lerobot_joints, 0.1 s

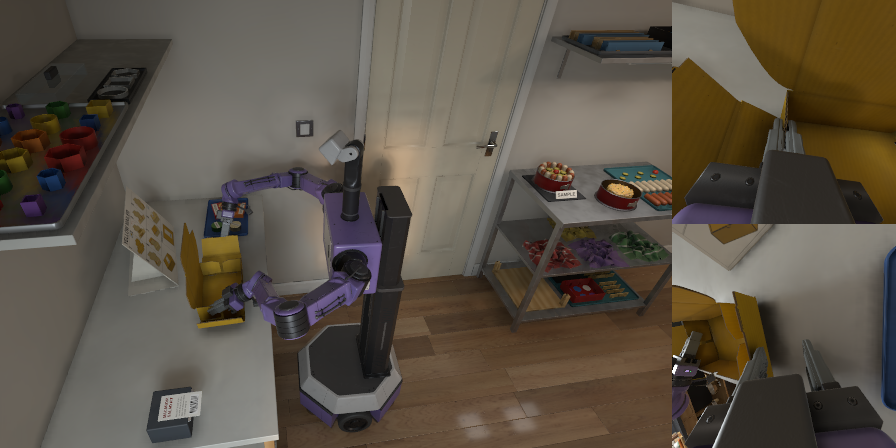R joints 66 63 119 102 -56 -83 57, 548 -219 862, 22 52 -82, 7 -85 -52, 51. L joints 108 47 56 126 -133 -80 128, 560 158 834, 85 3 -53, 4 -100 1, 6. Torso joints 617. Base. Camera 286 1229 2019, -12 -79 -60, -99 12 4
{"right_j1.pos": 66.1, "right_j2.pos": 63.3, "right_j3.pos": 119.1, "right_j4.pos": 101.8, "right_j5.pos": -56.0, "right_j6.pos": -83.3, "right_j7.pos": 57.1, "right_grip.pos": 54, "left_j1.pos": 107.7, "left_j2.pos": 46.9, "left_j3.pos": 55.6, "left_j4.pos": 125.6, "left_j5.pos": -133.4, "left_j6.pos": -79.5, "left_j7.pos": 128.3, "left_grip.pos": 7, "t1.pos": 617.1, "forward.pos": 0.0, "left.pos": 0.0, "turn_left.pos": 0.0}

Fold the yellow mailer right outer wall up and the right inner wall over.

{"right_j1.pos": 69.0, "right_j2.pos": 57.3, "right_j3.pos": 117.7, "right_j4.pos": 104.5, "right_j5.pos": -60.4, "right_j6.pos": -83.5, "right_j7.pos": 66.6, "right_grip.pos": 54, "left_j1.pos": 106.8, "left_j2.pos": 46.1, "left_j3.pos": 55.2, "left_j4.pos": 124.8, "left_j5.pos": -134.4, "left_j6.pos": -79.9, "left_j7.pos": 128.9, "left_grip.pos": 0, "t1.pos": 617.7, "forward.pos": 0.1, "left.pos": 0.0, "turn_left.pos": 0.0}
